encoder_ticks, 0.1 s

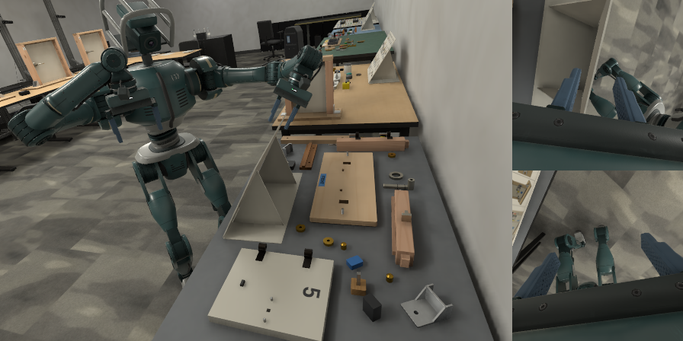R joints 97 41 -65 111 -73 115 -105, 382 -166 1093, 0 0 -100, 0 -100 0, 110. L joints 88 38 -66 59 112 -102 -15, 556 218 1042, -14 -56 -82, -63 -58 50, 45. Torso joints 354. Base. Camera 1315 -302 1378, -77 42 -48, 54 83 -14
3151,2518,1311,3309,1215,3362,848,110,3044,2482,1292,2720,3326,890,1882,45,354,0,0,2048

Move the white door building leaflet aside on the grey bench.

3151,2518,1311,3309,1215,3362,848,110,3040,2478,1296,2698,3329,886,1851,45,354,0,0,2048
